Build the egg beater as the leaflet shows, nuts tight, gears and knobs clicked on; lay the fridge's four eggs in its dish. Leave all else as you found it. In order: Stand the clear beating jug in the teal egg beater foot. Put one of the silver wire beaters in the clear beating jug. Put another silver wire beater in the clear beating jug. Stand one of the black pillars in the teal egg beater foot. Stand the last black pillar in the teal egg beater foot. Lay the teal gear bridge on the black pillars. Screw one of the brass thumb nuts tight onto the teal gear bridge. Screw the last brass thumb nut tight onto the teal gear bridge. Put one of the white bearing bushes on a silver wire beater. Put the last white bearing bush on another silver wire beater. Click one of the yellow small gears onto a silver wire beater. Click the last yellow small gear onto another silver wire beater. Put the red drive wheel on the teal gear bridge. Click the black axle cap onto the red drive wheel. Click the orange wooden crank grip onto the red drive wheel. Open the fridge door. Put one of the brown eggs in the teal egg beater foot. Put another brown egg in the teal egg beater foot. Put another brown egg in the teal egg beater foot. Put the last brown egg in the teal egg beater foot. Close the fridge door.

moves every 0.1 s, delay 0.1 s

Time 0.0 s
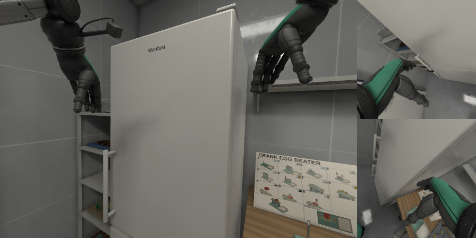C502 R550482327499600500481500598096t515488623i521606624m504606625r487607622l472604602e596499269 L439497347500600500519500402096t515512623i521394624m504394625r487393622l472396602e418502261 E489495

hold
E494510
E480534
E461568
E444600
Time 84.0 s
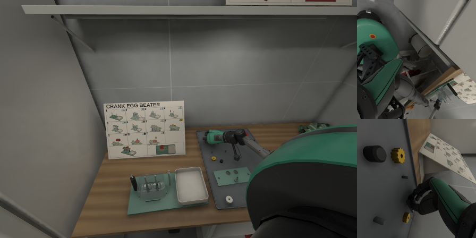C536 R546653409492568573400496492011t513530625i524558626m506555626r490540566l479539559e581587302 L414666254554481582494402482096t515512623i521394624m504394625r487393622l472396602e444602168 E466536

Rt503516496i498492497r500500497
Rt503517495i498491496r500500497l501501497
R500502500499500500500t503519495i498491497m499495498
Rt503520494r499500497l500501498
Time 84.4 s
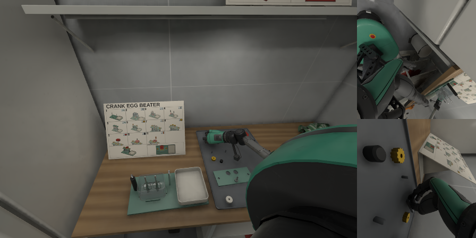C536 R546653409492568573400496493011t513530625i524557626m506554625r491540561l479540555e581586302 L414666254554481582494402482096t515512623i521394624m504394625r487393622l472396602e444602168 E466536

hold
Rt504522493i498489496m500494497r500501497l500501498
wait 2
R500496500r500501498l500501498
R500490500
R499485500t503519495i498490497m500496498
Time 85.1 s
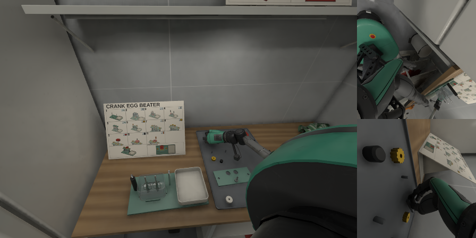C536 R546652409492568573400496493010t513531625i524558626m506553624r490542557l479541552e582586302 L414666254554481582494402482096t515512623i521394624m504394625r487393622l472396602e444602168 E466536

R500484500t504506499i498491497m500502501r499501499
R500485500t504504499m500503501r499501500
R500488500l500500501e509492500
R500493500r500500501
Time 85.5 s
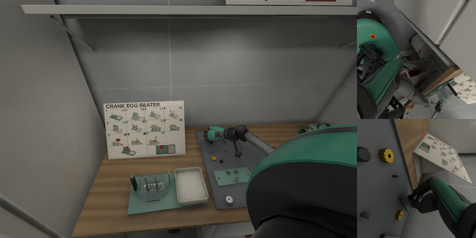C536 R546647409492568573400496493003t512536624i524558626m506551623r490543556l478542551e586584301 L414666254554481582494402482096t515512623i521394624m504394625r487393622l472396602e444602168 E466536

hold
hold
hold
R492503500t504508498m500499500
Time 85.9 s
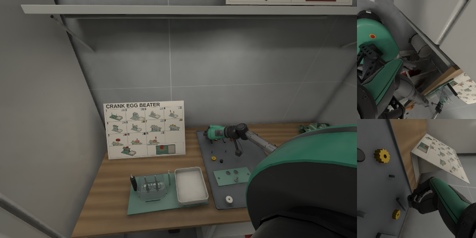C536 R546645409492568573400496492004t513535624i524557626m506552624r490542557l478542552e587582301 L414666254554481582494402482096t515512623i521394624m504394625r487393622l472396602e444602168 E466536

R484507499t504509498
R484511498r500501499
R489511499l500500499
R495511500
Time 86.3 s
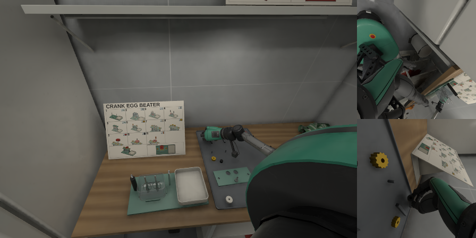C536 R541647408492568573400496492004t513535625i524557626m506551624r490543557l478542552e585584301 L414666254554481582494402482096t515512623i521394624m504394625r487393622l472396602e444602168 E466536

R498511500t503506498i499494498
R500507499t501502499i500498499l500500501
Rt500499500i500501500m500501500
Rt500499500m500502500
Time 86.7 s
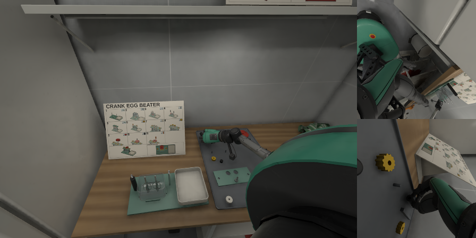C536 R540651409492568573400496492004t513535624i524557626m506551624r490543556l478542551e582586302 L414666254554481582494402482096t515512623i521394624m504394625r487393622l472396602e444602168 E466536

Rt500498500i499502500m500503500
R500500500t500498500i500502500m500503500
Rt501495500i500506500m500507501r500499502l501500501
Rt501493500i500508499m500511501r500498504
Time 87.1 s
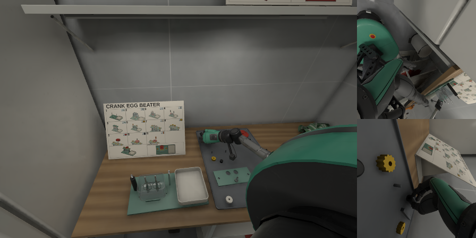C536 R540652408492568573400496492009t513533624i524560626m506554623r490543556l477542552e582586302 L414666254554481582494402482096t515512623i521394624m504394625r487393622l472396602e444602168 E466536

Rt502495500m500510501r500498506l501498503
Ri500503500m500507501r500500504l500499503
Rr500500503l501498505
Rr500500502
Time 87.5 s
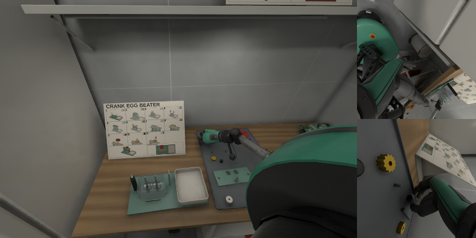C536 R540652408492568573400496492024t515527624i524567625m506565625r490541562l478540555e582586302 L414666254554481582494402482096t515512623i521394624m504394625r487393622l472396602e444602168 E466536

Rr500500502l501499503
Rr500500502l500500502
R500500500500500501500
R502502501498498503500r500499501
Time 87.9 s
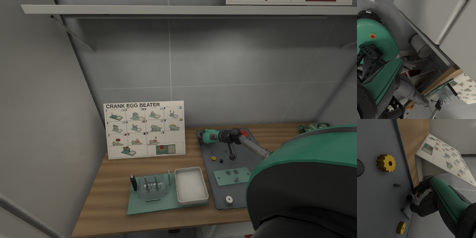C536 R540652408492568573400496492025t515526624i524567626m506566625r490541564l479539559e582586302 L414666254554481582494402482096t515512623i521394624m504394625r487393622l472396602e444602168 E466536

R504503502495495506500r500499501
R506504503493492509500
R505505502492491510500
R501503501495494508500
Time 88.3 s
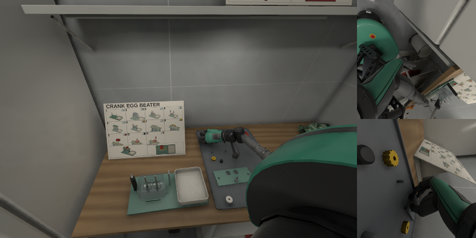C536 R541653409482571568402487486025t515526624i524567626m506567625r490540566l479539559e576586307 L414666254554481582494402482096t515512623i521394624m504394625r487393622l472396602e444602168 E466536

R500500500
hold
Rt501503500i500496500m500498500
Rt501505500i500493500m500495500
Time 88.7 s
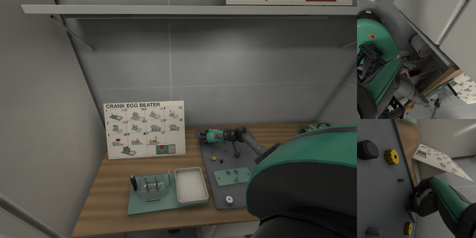C536 R541654409473572563404480482025t514527624i524567626m506566625r490540566l479539560e570584313 L414666254554481582494402482096t515512623i521394624m504394625r487393622l472396602e444602168 E466536

R500501501t501505500
Rt501505500i500493499m500495500
R500501500t501504500i500493499m501495500
Rt500499500i500498499m501495500
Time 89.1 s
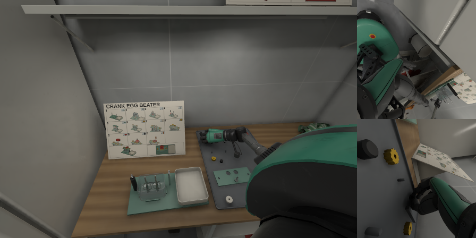C536 R541654409473572563404480482015t515531625i524561626m506561625r490540566l479539560e570583313 L414666254554481582494402482096t515512623i521394624m504394625r487393622l472396602e444602168 E466536

Rm500498500
Rt501510497i499495498m499498498r500500499
Rt502519495i498492498m499495497r500500497l500500497
Rt503524492i498489497m500492496l501500497
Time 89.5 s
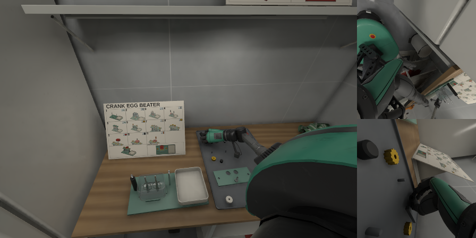C536 R541654409473572563404480482014t514530625i524560625m506559625r490540566l479539559e570583313 L414666254554481582494402482096t515512623i521394624m504394625r487393622l472396602e444602168 E466536

Rt503521493i498488496m500490496r500500497
Rr500500497l501501498
Rt503519493m499489495l501500498
Rr500500497l500500498
Rl500500498
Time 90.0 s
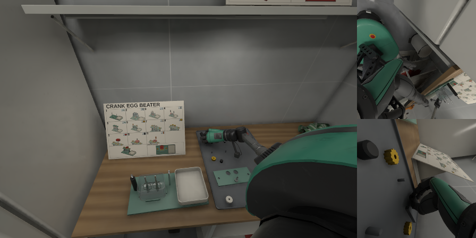C536 R541654409473572563404480482011t514533624i524560626m506560626r490540561l479540555e570583313 L414666254554481582494402482096t515512623i521394624m504394625r487393622l472396602e444602168 E466536

Rr500501497l500500498
hold
Rr500501498l500501498
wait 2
R500496499r499501499l500501499
R500490498
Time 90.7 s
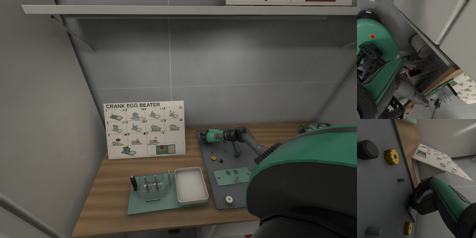C536 R541654409473572563404480482011t514533624i524560626m506560626r490541557l479541552e570583313 L414666254554481582494402482096t515512623i521394624m504394625r487393622l472396602e444602168 E466536

R501484498t503516495i498489497m499491496
R501483498t503513496i498491497m499492496r500501499
R500485498m500494497
R499488498i498490496
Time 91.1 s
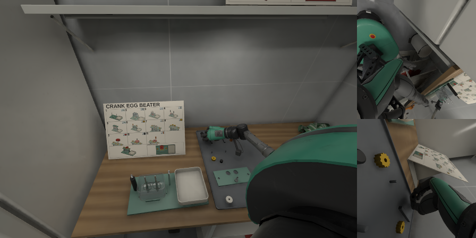C536 R541648408473573563404480482010t514533624i524560626m506557625r490542556l478542551e576584309 L414666254554481582494402482096t515512623i521394624m504394625r487393622l472396602e444602168 E466536

R500493499m500496498
R500497500
hold
hold
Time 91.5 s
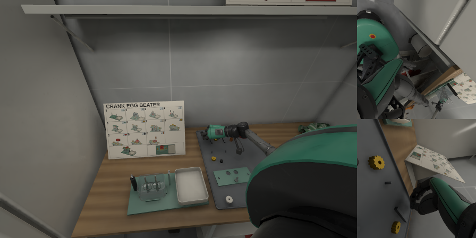C536 R541645407473573563404480482010t515533624i525560626m506557624r490543556l478542551e579584307 L414666254554481582494402482096t515512623i521394624m504394625r487393622l472396602e444602168 E466536

R500491495499500500500
R498482488498500500500e525492486
R494481480493503499500
R489486474487506498500
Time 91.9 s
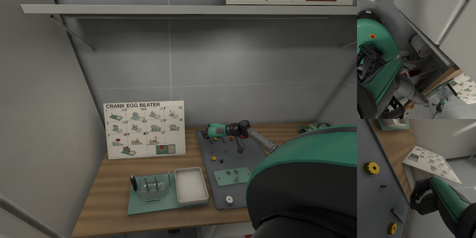C536 R541642405473573562404480483010t515533624i525560626m506557624r490543556l478542551e584582304 L414666253554481582494402482096t515512623i521394624m504394625r487393622l472396602e444602168 E466536

R485489472483507497500
R484490472482507497500t503516495i497489496
R483491473483508497500t503518494i497488496m500495498
R483491474483508498500t503520493i497487495m500494497
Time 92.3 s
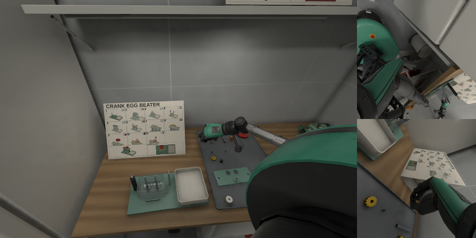C536 R535637392483588545402482498010t515533624i524560626m506557624r490543556l478542551e596573301 L414666254554481582494402482096t515512623i521394624m504394625r487393622l472396602e444602168 E466536

R482490475483508499500e510468509
R481488476484509500500
R479485477485512502500
R477485477487513504500
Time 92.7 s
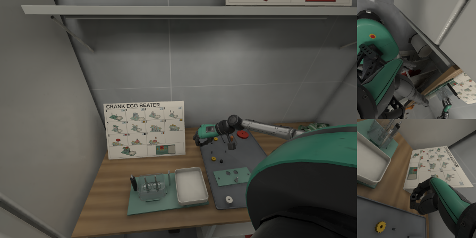C536 R528633381489596525402485514010t514533624i524560626m506557624r490543556l478542551e600561304 L414666254554481582494402482096t515512623i521394624m504394625r487393622l472396602e444602168 E466536

R475483479488514505500
R474482480488514506500
R473482481488514506500
R473482481488514505500
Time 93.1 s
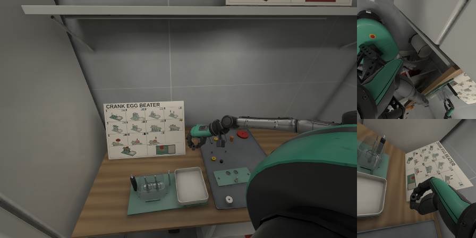C536 R517626372486598511408483536010t514533624i524560626m506557624r490543556l478542551e602549307 L414666254554481582494402482096t515512623i521394624m504394625r487393622l472396602e444602168 E466536

R473482481488515505500
R473482481488515506500
R474482480488515506500
R475482479487515506500
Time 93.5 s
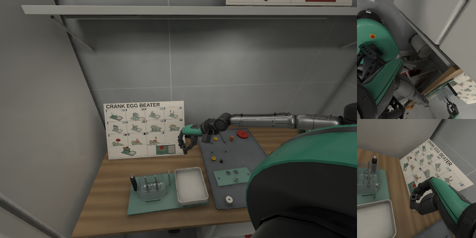C536 R506619363479598498419484556010t514533624i524560626m506557624r490543556l478542551e602545308 L414666254554481582494402482096t515512623i521394624m504394625r487393622l472396602e444602168 E466536

R478484479488514506500
R482486479489514506500
R486487478489515506500
R488488477489515506500t503516495i497488496m500496498
